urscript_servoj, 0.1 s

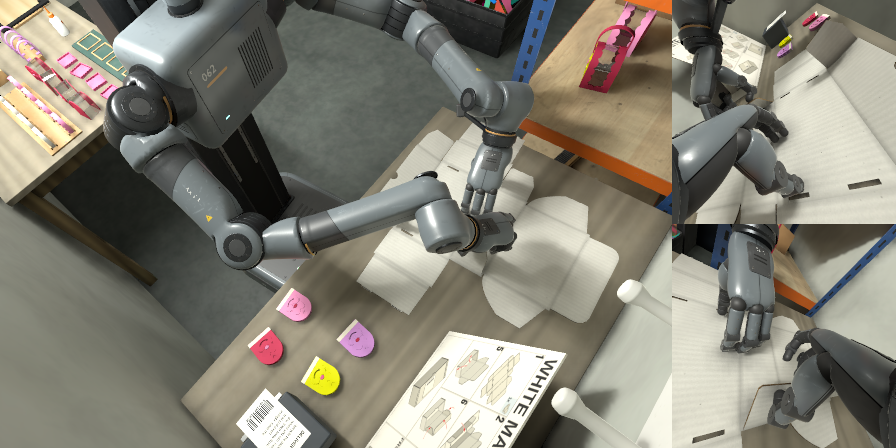R joints 52 22 -40 74 57 -62 -10, 687 5 50, 3 5 -100, 60 79 6, 28, tips 18 16 107, 27 78 109, 6 44 74, -13 40 67. L joints 45 42 -39 86 83 -69 -42, 617 117 19, 1 0 -100, -21 98 0, 66, tips 17 -6 124, 27 -87 124, 6 -89 125, -16 -88 121. Torso joints 552. Base. Camera 741 -410 869, -37 32 -87, 82 55 -15
servoj([0.9159, 0.3845, -0.6905, 1.2968, 0.9903, -1.0778, -0.1716]) # right
rq_move(181) # right
set_thumb([0.018, 0.016, 0.107]) # right
set_index([0.027, 0.078, 0.109]) # right
set_middle([0.006, 0.044, 0.074]) # right
set_ring([-0.013, 0.040, 0.067]) # right
servoj([0.7824, 0.7327, -0.6886, 1.5076, 1.4559, -1.2024, -0.7356]) # left
rq_move(80) # left
set_thumb([0.017, -0.006, 0.124]) # left
set_index([0.027, -0.087, 0.124]) # left
set_middle([0.006, -0.089, 0.125]) # left
set_ring([-0.016, -0.088, 0.121]) # left
set_torso([0.552])
set_base([0.000, 0.000, 0.0000])

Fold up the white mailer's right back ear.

servoj([0.9263, 0.3294, -0.7187, 1.2160, 0.9699, -1.0246, -0.1816]) # right
rq_move(179) # right
set_thumb([0.017, 0.015, 0.107]) # right
set_middle([0.006, 0.044, 0.075]) # right
servoj([0.7757, 0.7229, -0.6931, 1.4860, 1.4633, -1.1977, -0.7585]) # left
rq_move(120) # left
set_thumb([0.016, -0.010, 0.124]) # left
set_index([0.027, -0.087, 0.125]) # left
set_ring([-0.017, -0.088, 0.121]) # left
set_base([0.000, 0.000, -0.0001])
